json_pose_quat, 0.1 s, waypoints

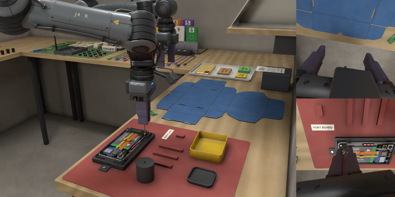R 422 -115 73, 0 0 -100, 19 -98 0, 12. L 330 260 140, 0 0 -100, 0 -100 0, 94. Base. Camera 765 -754 426, -42 83 -37, 89 45 -2
{"right": {"position": [0.422, -0.115, 0.073], "rotation": [0.001, 0.996, 0.093, 0.000], "gripper": 0.012}, "left": {"position": [0.330, 0.260, 0.140], "rotation": [0.000, 1.000, 0.000, 0.000], "gripper": 0.094}, "base": [0.000, 0.000, 0.000]}

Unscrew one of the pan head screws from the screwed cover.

{"right": {"position": [0.422, -0.114, 0.075], "rotation": [0.000, 0.999, 0.052, 0.000], "gripper": 0.000}}
